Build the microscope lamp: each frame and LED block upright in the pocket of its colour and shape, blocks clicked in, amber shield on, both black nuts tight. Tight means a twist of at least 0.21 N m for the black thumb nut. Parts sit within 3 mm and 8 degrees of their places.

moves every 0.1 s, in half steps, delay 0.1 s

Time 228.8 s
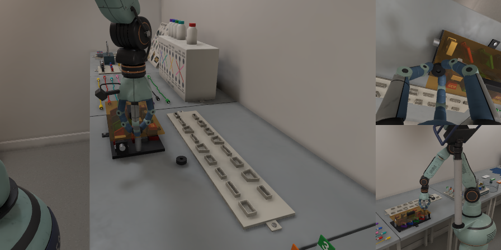C526 R466579405500600500494500600023t500480646i520503646m490515645e442448357

R500500500500492500500i463498480m516469481
Rt501524486i465500481m516467480
Rt501524486i466501482m517466479
hold
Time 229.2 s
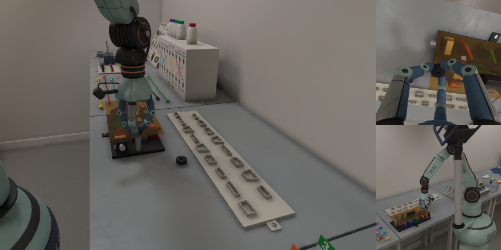C526 R465579405500600499501501600023t500480646i518502645m489516645e442448357

Rt501524486i466501482m518465478
R502500501t501524486i466502482m517464478
hold
R503500499t501524487i466504483m517463478
Rt501524487
R500500500t501524487i466504483
Rt501524486m518463477
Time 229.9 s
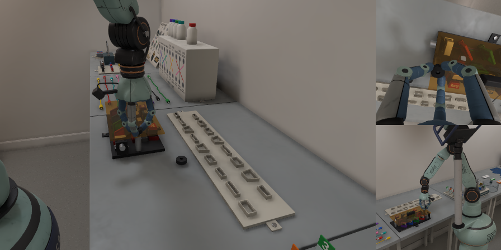C526 R465579405500600500500500600022t500481646i516505645m487515646e442448357

Rt501524487i468503483
Rt501524487
Rt501522488i471499484m521467478
R504500500500500500500t501510495i487498494m513486492
R509500500t500499500i501500500m500500501
R509500500500492500500t500498500i502501500m497501500
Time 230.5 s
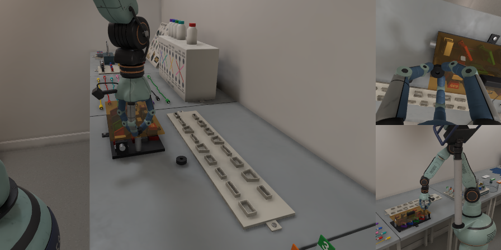C526 R465579405500600500499500600023t500480646i516506645m487516646e442448357

R506500501500482500500t500496500i502503500m494501500
R504500500500452500500t500494500i504506500m492500500
R502500501500414500500t500494500i504507500m493499500
R500500500500394500500t500497500i504507500m495498500
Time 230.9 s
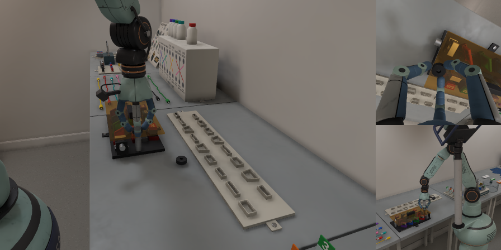C526 R466579405500600500472500596034t500474646i522510646m481517646e442448357

R500500500500390500500i502503500m497497500
R500500500500388500500
R500500500500388500500
R500500500500386500500
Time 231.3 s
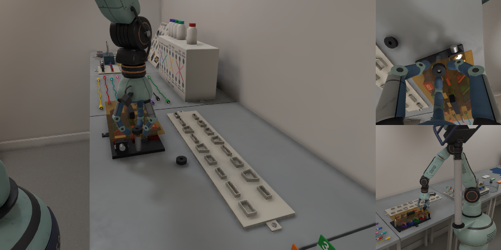C526 R466579405500600500410500545039t500472646i524514646m477514646e442448357

R500500500500388500500
R500500500500388500500
R500500500500390500500
R500500500500422500500
